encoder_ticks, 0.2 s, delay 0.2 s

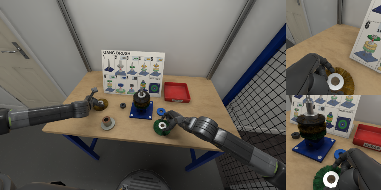R joints 30 48 -55 126 -147 53 -109, 377 -62 43, -7 54 -84, 99 13 0, 32, tips 15 14 125, 14 78 126, 6 44 65, -10 42 57, -22 41 52. L joints 66 70 -97 114 14 -60 144, 485 351 26, 47 -30 -83, -53 -85 0, 32, tips 16 -15 124, 16 -80 125, 7 -43 74, -10 -40 66, -21 -39 59. Torso joints 334. Base. Head 7 46. Camera 77 11 576, 68 9 -73, 13 -99 0
2387,2592,1425,3480,379,2651,811,32,15,14,125,14,78,126,6,44,65,-10,42,57,-22,41,52,2800,2839,945,3342,2211,1361,3691,32,16,-15,124,16,-80,125,7,-43,74,-10,-40,66,-21,-39,59,334,0,0,2048,2131,2569

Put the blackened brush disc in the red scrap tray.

2505,2601,1466,3543,518,2756,821,34,15,14,125,14,80,126,6,44,73,-9,39,64,-21,40,58,2799,2840,944,3342,2212,1361,3690,33,15,-14,124,15,-79,125,7,-43,75,-10,-40,65,-21,-39,60,334,0,0,2048,2130,2568
